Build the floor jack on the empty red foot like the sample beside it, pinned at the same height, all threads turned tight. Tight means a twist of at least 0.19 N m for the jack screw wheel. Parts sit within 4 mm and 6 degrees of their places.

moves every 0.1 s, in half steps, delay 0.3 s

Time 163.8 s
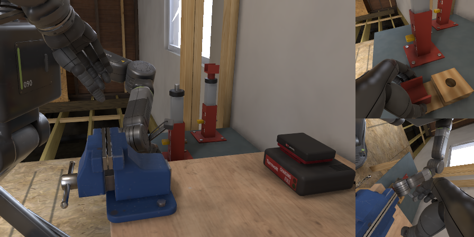C518 R464530378549586514466504594067t515506624i521588625m504588625r487589622l473589609e388515321 L492612452548587513525500403044t515484624i521426626m504426625r487426622l472429609e468546492

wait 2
Lr500502500e502486491
Le506462482
Le508442472
Le505434466
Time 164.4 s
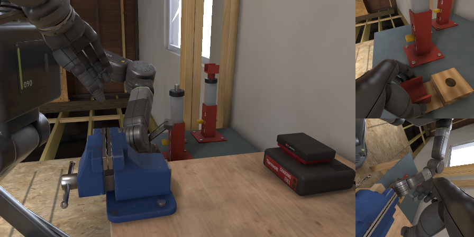C518 R464530378549586514466504594067t515506624i521588625m504588625r487589622l473589609e388515321 L492612452548587513526500403043t516484624i521426625m504426625r487426621l472430609e468545491

Le500434463
Le495436460
Le490438455
Le483440453
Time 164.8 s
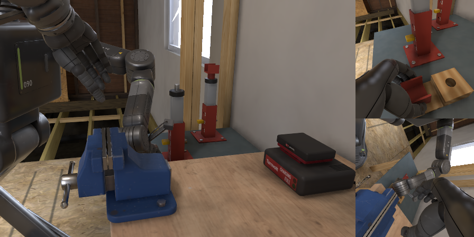C518 R464530378549586514466504594067t515506624i521588625m504588625r487589622l473589609e388515321 L492612452548587513525500403043t516484624i521426625m504426625r487426622l472430609e469533486

Le482452457
hold
hold
hold
